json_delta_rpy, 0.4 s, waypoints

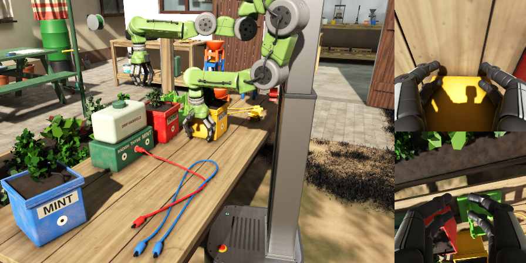R 571 -130 195, -3 1 -100, -42 -91 0, 26, tips 18 -21 147, 18 21 146, -18 21 147, -18 -22 147. L 258 64 34, -4 -18 -98, 97 -26 0, 70, tips 18 43 146, 18 -43 147, -18 -43 146, -18 43 146. Base. Camera 37 1239 542, 18 -91 -38, -98 -19 -1

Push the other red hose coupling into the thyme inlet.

{"right": {"position": {"x": -0.3, "y": -2.2, "z": 0.1}, "rotation": {"roll": 0.1, "pitch": 0.0, "yaw": 0.0}, "thumb": {"thumb_x": 0.0, "thumb_y": 0.1, "thumb_z": 0.0}, "index": {"index_x": 0.0, "index_y": 0.3, "index_z": 0.1}, "middle": {"middle_x": 0.0, "middle_y": -0.1, "middle_z": 0.1}, "ring": {"ring_x": 0.0, "ring_y": -0.7, "ring_z": 0.0}}, "left": {"position": {"x": -11.8, "y": -41.7, "z": -0.9}, "rotation": {"roll": -0.9, "pitch": 0.4, "yaw": -0.2}, "grip": 0.56, "thumb": {"thumb_x": 0.0, "thumb_y": 0.1, "thumb_z": 0.0}, "index": {"index_x": 0.0, "index_y": -0.3, "index_z": 0.0}, "middle": {"middle_x": 0.0, "middle_y": -0.3, "middle_z": 0.4}, "ring": {"ring_x": 0.0, "ring_y": 1.3, "ring_z": 0.7}}}
